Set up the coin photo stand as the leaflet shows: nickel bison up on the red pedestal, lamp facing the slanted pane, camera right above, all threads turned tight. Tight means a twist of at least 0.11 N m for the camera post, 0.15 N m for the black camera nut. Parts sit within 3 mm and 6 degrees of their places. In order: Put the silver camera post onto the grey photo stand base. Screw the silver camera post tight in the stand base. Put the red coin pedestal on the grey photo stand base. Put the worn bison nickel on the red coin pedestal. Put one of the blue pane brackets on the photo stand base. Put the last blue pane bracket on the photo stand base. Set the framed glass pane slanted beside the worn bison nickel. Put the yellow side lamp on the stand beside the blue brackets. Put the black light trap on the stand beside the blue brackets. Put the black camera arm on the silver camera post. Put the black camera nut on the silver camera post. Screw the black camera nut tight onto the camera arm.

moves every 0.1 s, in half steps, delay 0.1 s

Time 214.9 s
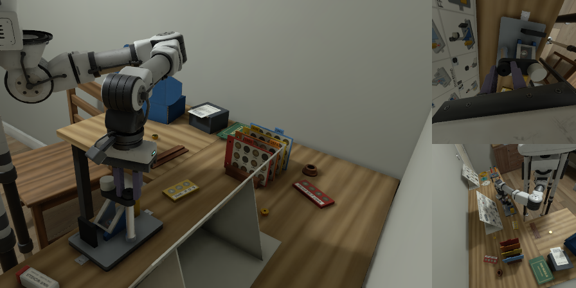C528 R466617404500600501409500542027e475561494

R501500498500624500500
R501500498503624500500
R500500500501624498500e505528494
R500500500500624500500
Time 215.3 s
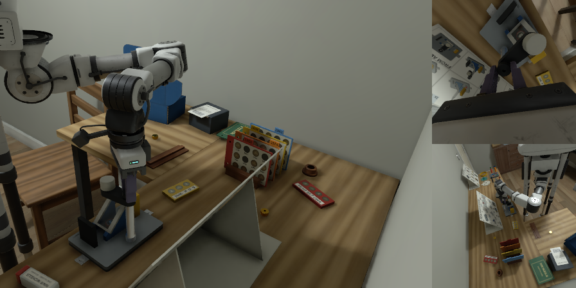C528 R466617404500600501465499594027e475565493

R500500500502624501500
R500500500503624500500
R500500500501624498500
R500500500500624500500e499490502
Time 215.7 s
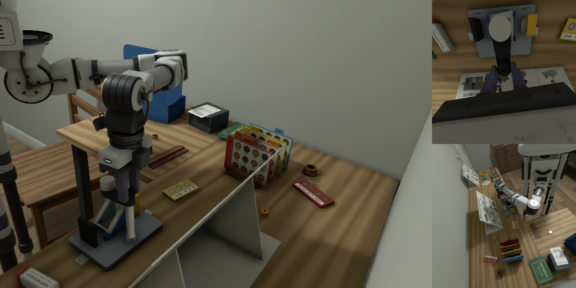C528 R466617404500600501552499586027e476570493

R501500498501598498500
R500500500501550498500
hold
hold
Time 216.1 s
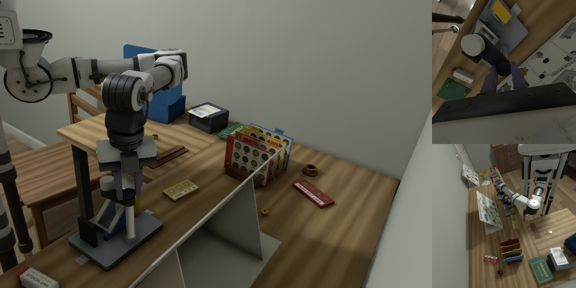C528 R466617404500600501594499535027e476569493

R500500500500500500510
hold
hold
hold
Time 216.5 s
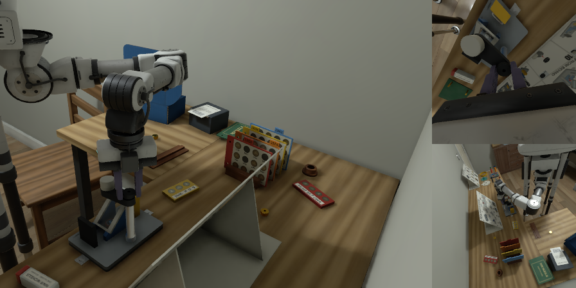C528 R466617404500600501594500535037e476570493

R500500500500492500500
R502500501500450500500
R502500501500404500500
R500500500500380500500
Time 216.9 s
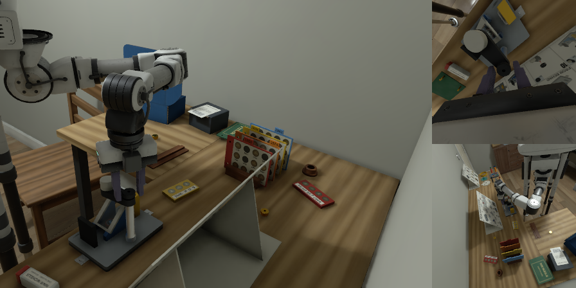C528 R466617405500600501583499556037e476569493

R498500499500376500500
R498500499500376500500
R500500500500376500500
R500500500498376499500
